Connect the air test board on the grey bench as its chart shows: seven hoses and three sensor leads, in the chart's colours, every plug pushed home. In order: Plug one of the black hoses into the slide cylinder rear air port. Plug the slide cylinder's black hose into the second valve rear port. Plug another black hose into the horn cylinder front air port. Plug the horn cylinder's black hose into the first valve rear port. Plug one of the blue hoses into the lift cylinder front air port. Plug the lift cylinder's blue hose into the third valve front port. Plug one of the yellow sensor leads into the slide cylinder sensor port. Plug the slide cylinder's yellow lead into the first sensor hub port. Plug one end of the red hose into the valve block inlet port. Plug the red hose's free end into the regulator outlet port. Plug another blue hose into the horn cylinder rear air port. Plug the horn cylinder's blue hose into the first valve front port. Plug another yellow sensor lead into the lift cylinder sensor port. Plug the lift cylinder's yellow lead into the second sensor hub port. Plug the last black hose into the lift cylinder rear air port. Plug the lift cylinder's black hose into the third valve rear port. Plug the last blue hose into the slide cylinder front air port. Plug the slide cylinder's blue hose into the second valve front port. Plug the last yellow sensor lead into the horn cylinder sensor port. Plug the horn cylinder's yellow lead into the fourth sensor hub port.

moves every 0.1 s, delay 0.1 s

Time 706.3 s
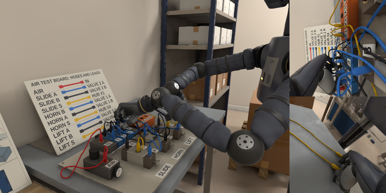C515 R558604494500600501599500486000t518535606i519555607m506545562r490543556l478542551e579542554 L473583443432567471544505410000t517464607i518443608m506455563r490458557l478459551e568570380

L501507499r500498499
L501510499
L501513498
L501514498
L501516497
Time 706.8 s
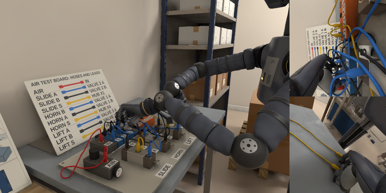C515 R558604494500600501599500486000t518535606i519555607m506545562r490543556l478542551e579542554 L474584443429564471544508411000t515464606i518443609m506455563r490457556l478458550e570573380

L501518497
L500519497
L500518497
hold
hold
